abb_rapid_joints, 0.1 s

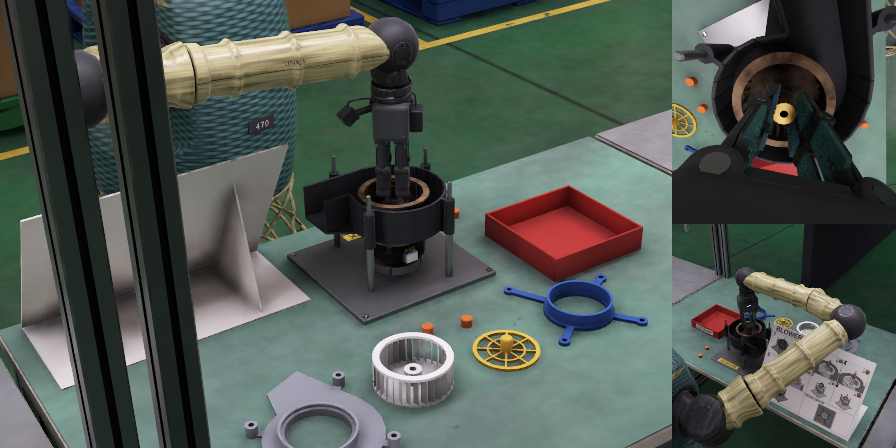R joints 115 37 80 115 -70 -86 -148, 624 -45 166, 0 0 -100, -69 72 0, 21. Torso joints 508. Base. Camera 1816 -1129 987, -68 55 -49, 65 76 -4
MoveAbsJ [115.2,36.5,79.5,114.7,-69.8,-86.1,-148.2], vmax, fine, tool0;
g_MoveTo 20.9;
Set_torso [508.0];
Set_base [0.0,0.0,0.0];

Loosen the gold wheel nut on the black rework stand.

MoveAbsJ [114.7,36.5,80.1,114.5,-69.8,-86.9,-158.4], vmax, fine, tool0;
g_MoveTo 11.5;
